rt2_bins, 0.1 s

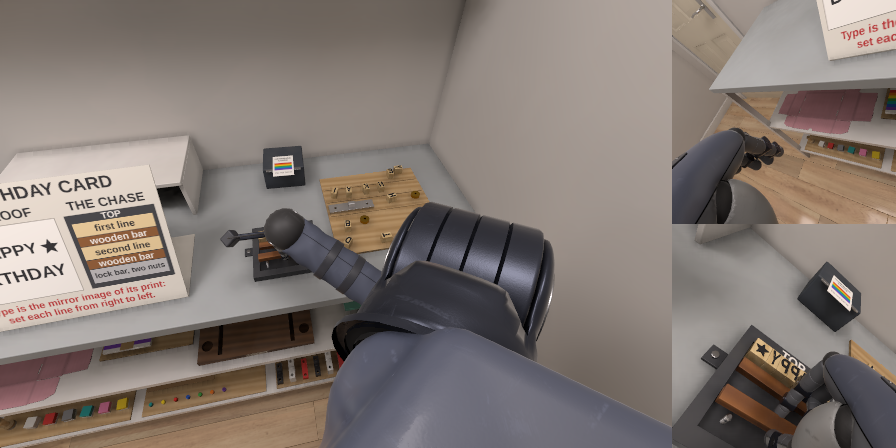R 425 -407 40, 0 0 -100, 65 -76 0, 4, tips 15 33 124, 16 59 126, 6 45 63, -10 43 56, -22 41 51. L 611 228 99, 0 0 -100, -100 0 0, 96, tips 15 12 123, 21 -106 124, 4 -106 125, -13 -107 122, -28 -104 102. Base. Head -60 48. Camera 89 -68 654, 33 -58 -75, -87 -50 0

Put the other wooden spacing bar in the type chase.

0 128 128 126 128 128 126 255 128 128 128 128 128 128 128 128 128 128 128 128 128 128 128 128 128 128 128 128 128 0 128 128 128 128 128 128 128 128 128 128 128 128 128 128 128 128 128 128 128 128
